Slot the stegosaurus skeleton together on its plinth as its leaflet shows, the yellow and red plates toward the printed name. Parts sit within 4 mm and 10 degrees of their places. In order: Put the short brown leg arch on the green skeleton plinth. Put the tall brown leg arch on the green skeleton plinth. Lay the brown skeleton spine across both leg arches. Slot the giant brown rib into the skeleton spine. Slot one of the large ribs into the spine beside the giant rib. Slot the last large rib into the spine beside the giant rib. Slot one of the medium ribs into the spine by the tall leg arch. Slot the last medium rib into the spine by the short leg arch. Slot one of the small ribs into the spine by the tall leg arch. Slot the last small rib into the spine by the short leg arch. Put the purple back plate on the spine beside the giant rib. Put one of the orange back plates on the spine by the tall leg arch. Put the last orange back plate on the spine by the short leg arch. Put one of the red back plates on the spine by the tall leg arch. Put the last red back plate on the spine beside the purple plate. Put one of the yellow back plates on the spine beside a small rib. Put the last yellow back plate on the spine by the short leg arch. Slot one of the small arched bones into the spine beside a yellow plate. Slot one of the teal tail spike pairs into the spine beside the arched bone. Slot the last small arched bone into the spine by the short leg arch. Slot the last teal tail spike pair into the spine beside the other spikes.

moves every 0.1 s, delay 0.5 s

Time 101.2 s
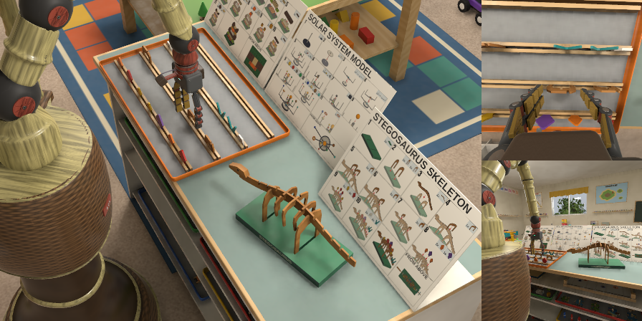C547 R460851613500600500554500416083e430685588

R499498500500500500474
Re505500503
hold
R499498499
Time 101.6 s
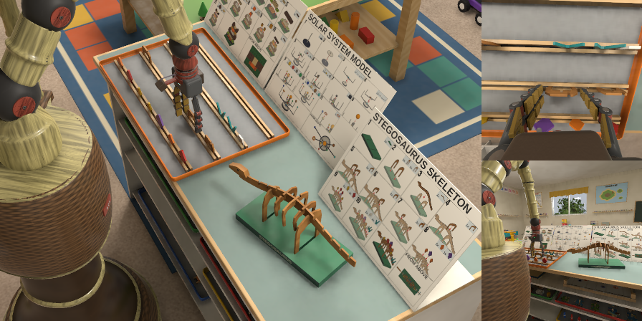C547 R460853613500600500554500416083e431687589

hold
hold
hold
hold
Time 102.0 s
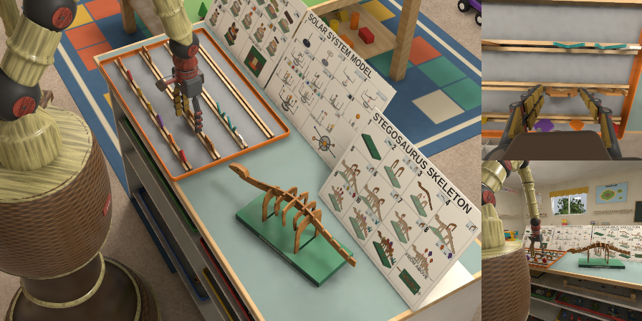C547 R460853614500600500554500416082e431687589

hold
hold
R500490499
R500481499
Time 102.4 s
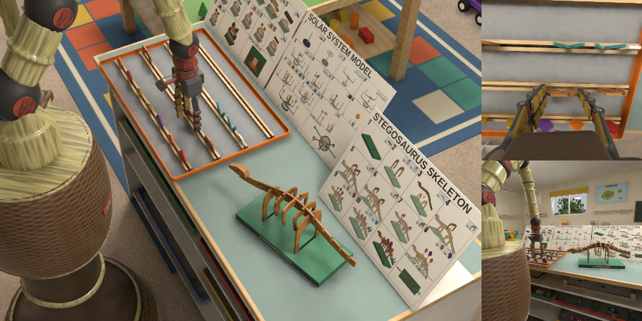C547 R460853613500600500554500416067e431686589

R502472496501498500500
R505468491500496500500
R513472480500492500500
R520478471499487500500
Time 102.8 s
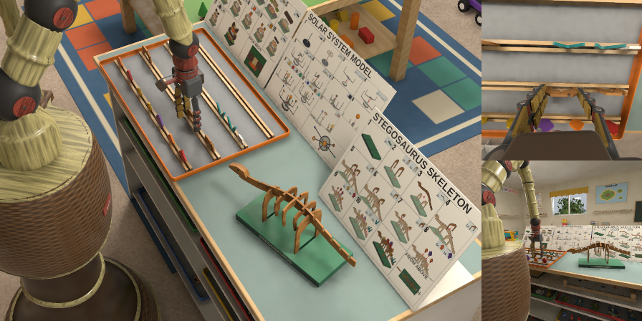C547 R460852613500600500554500416066e431686589

R526483463499483500500
R529483459499482500500
R529483458499481500500
R529484458499481500500
